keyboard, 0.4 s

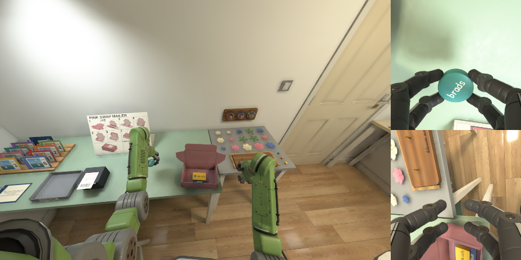R 260 650 385, 3 91 40, -6 41 -91, 23, tips 18 -20 147, 18 19 146, -18 19 146, -18 -20 146. L -280 689 483, -3 100 7, -95 0 -30, 32, tips 19 24 145, 18 -25 145, -18 -24 146, -18 23 146. Base. Camera 799, 0 66 75, 100 0 0

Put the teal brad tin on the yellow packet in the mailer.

L> d100 r7 s22 e7 x14
